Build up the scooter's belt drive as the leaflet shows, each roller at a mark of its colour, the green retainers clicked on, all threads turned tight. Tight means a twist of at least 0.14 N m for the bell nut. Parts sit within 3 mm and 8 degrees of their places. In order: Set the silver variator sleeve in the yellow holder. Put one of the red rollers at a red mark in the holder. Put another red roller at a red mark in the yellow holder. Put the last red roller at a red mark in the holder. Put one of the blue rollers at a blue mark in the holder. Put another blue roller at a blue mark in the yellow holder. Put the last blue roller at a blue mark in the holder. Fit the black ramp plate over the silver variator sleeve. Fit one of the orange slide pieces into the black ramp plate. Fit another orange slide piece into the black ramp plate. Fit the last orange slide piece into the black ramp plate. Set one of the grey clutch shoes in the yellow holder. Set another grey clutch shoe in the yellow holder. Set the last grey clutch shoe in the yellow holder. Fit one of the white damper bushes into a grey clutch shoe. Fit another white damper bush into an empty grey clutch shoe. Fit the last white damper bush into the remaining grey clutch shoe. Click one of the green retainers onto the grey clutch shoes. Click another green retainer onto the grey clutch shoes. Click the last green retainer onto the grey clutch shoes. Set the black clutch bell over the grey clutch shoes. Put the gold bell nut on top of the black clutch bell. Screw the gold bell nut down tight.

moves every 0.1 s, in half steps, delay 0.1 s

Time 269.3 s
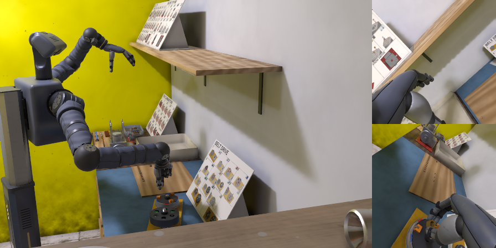C514 R470667642500600502497498600011t515533624i524559625m506561626r490543556l478542551e411609572 L416553761523597510404524487096t515512623i521394624m504394625r487393622l472396602e337552807

R517498386
R515502392
R513506402e484498494
R509512420e492496496
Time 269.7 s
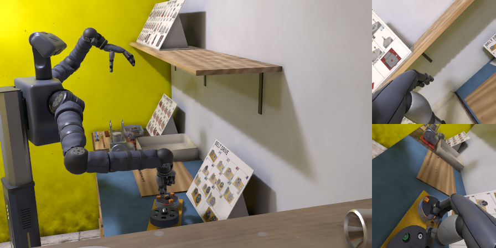C514 R474667619500600502497498600011t515533624i524559625m506561626r490543556l478542551e404611570 L416552760523597510404524487096t515512623i521394624m504394625r487393622l472396602e337552807

R505520444
R504520468t499512497i499496499
R502514488t499509497i499497499m500491496
R500510498t499510497
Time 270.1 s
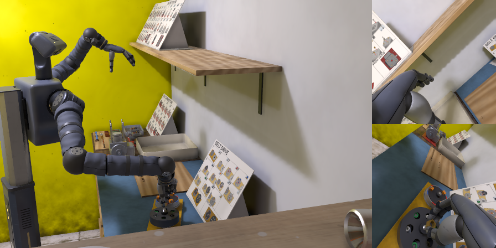C514 R475671610500600501497499600012t515532625i524559625m506560626r490543556l478542551e404611570 L416553761523597510404524487096t515512623i521394624m504394625r487393622l472396602e337552807

R500510500498500500500i499498499m500492496
hold
R500502500
hold
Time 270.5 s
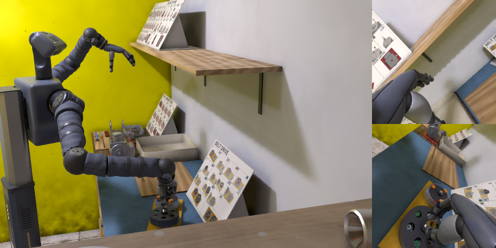C514 R475672610500600501497499600012t515532625i523559625m506560626r490543556l478542551e404611571 L416553761523597510404524487096t515512623i521394624m504394625r487393622l472396602e337552807

hold
R498502500500500498500
R496504500500498496500
R496506500
R498508500500498498500
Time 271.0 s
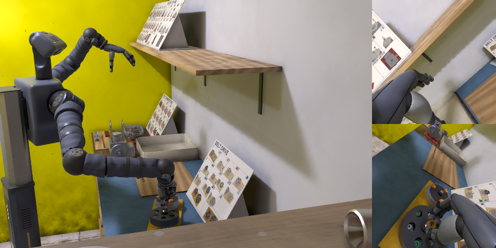C514 R475673610502600500496500600012t515532625i523559625m506560626r490543556l478542551e403612571 L416553761523597510404524487096t515512623i521394624m504394625r487393622l472396602e337552807

R500510500
R500512500
Rt499513496i500497499
Rt498515495
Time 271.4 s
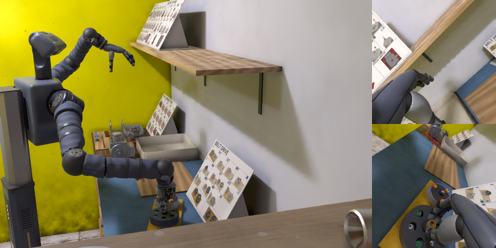C514 R474674610502600501495500600012t516532625i523558625m506559625r490543556l478542551e403612571 L415552761523597510404525487096t515512623i521394624m504394625r487393622l472396602e337552807

Rt498516495i499496499m500492498
R502508500
R502506500m500492497
R502498500m500490496
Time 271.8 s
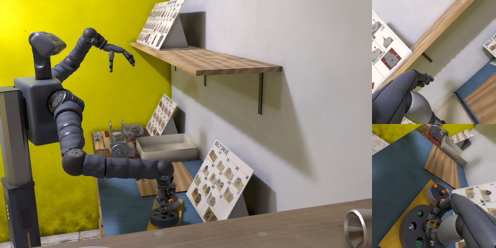C514 R475675610502600500495500600011t514533624i523558625m506561626r490543556l478542551e403613571 L416553761523597510404524487096t515512623i521394624m504394625r487393622l472396602e337552807

R500484500500498502500t500512496i500498499
R500482502500494506500t500513496i500497499m499489495
R502486502498492510500t501514496i499496499
R502498500494490512500t502508497m499494497
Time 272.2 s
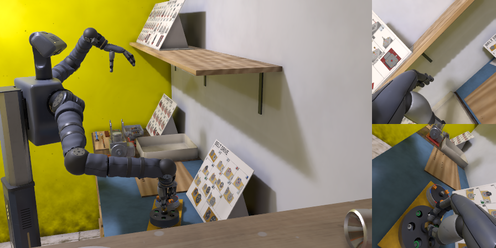C514 R475673611498600500492500600000t514543621i523556624m506553623r490543556l478542551e407611571 L415552761523597510404524487096t515512623i521394624m504394625r487393622l472396602e337552807

R504502500494488512500t502504499i500497499m500498499
R504502500496488514500t502504499i500497499m500497499
R502500500496488512500t500495503i501500501m500499502r500498510l501497509
R502500500496490510500t500496503i501500502
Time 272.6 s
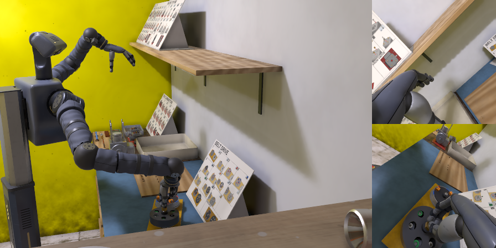C514 R475673610489599496483502598000t515543622i523554624m506553623r490542558l479541553e415607573 L416553760523597510404524487096t515512623i521394624m504394625r487393622l472396602e337552807

R500500502496492508500i500499502m500498502e524486508
R500502500t500502501i500496500
Rt500501500i500498500m500501501
Rt500507498i499496498m500498499r500500499l500501499
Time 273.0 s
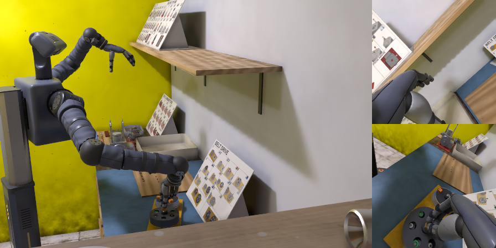C514 R475672611485599493479503598000t515541624i524552626m506551625r490541566l479539560e418605574 L416553761523597510404524487096t515512623i521394624m504394625r487393622l472396602e337552807

R500500500t501512496i498494498m500495498r500500497l500500497
R500500500t501514494i498493497m500494497l501500497
Rt501513495r500500497l501500497
Rr500500497l501501497
hold
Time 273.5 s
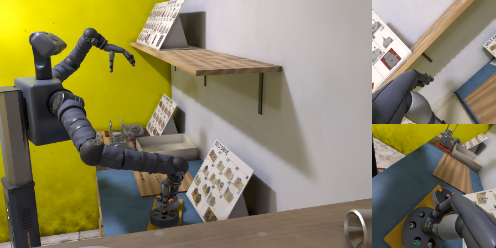C514 R476672611485599493479503598000t516543623i523551625m507550624r490541562l479539556e418605574 L416553761523597510404524487096t515512623i521394624m504394625r487393622l472396602e337552807

Rt501511495m499495498r500500498
R500500500502500498500t501508497i500497499m499498499
R498500500504500494500t501496499i501506500m500508500r500500502l500500502
R496500498504500490500t500484500i502516501m500517501r500498503l501499503
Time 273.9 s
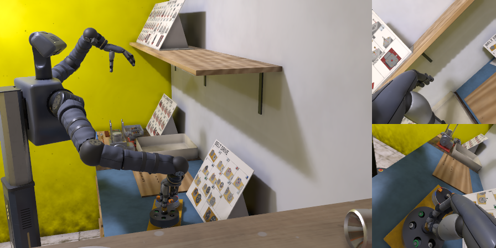C514 R476672611486599494479503598000t516543623i524551625m506550624r490541560l479540555e417606574 L416553761523597510404524487096t515512623i521394624m504394625r487393622l472396602e337552807

R496500498504500488500t500481501i502516501m500518501r500498503l500498503
R496498498504500490500t499485501i500512500r500500502l500500502
R498498498504500490500i499505500r500500502l500500502
R498500498504500490500t500498500
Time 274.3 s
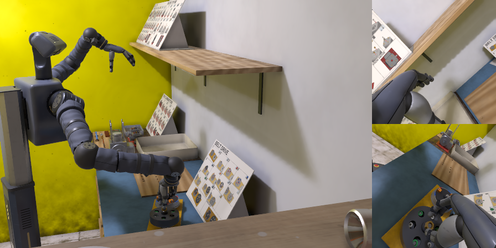C514 R475672610494600497479501598028t515525624i525568625m506568625r491539564l479539558e412608572 L416553761523597510404524487096t515512623i521394624m504394625r487393622l472396602e337552807

R498500498504500492500t500500501i499500500m500499500r500500502l500500501
R498500498502500494500m500499500
Rr499501501
hold
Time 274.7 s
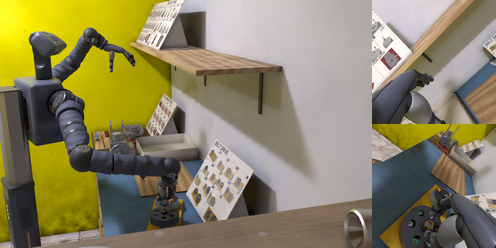C514 R475672610500600500479500598029t515525625i524569625m506568625r491539566l479539559e409609572 L416553761523597510404524487096t515512623i521394624m504394625r487393622l472396602e337552807

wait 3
R500500502
hold
hold
R498502502t500502500i500499500m500499500
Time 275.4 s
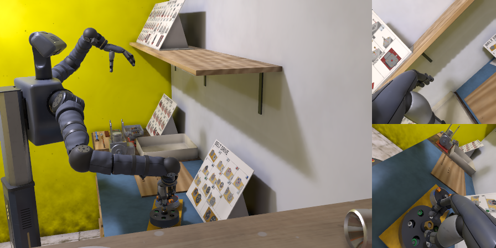C514 R475672610500600500479500598028t515525625i524569625m506568625r490540566l479539559e409609572 L416553761523597510404524487096t515512623i521394624m504394625r487393622l472396602e337552807

R498510500t500505499i500498500
R500520500502494500500t500502500
R502516500502464500500
R502506502500432500500t499503500i500496500m500496500
